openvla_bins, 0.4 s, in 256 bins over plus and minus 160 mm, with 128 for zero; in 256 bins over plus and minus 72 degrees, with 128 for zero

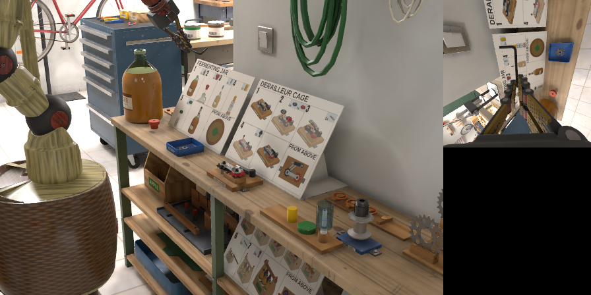R -124 -354 1907, 45 58 68, -70 70 -14, 4. Base. Camera 708, -1 -94 -35

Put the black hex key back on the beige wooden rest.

128 128 128 128 128 128 0 105 208 128
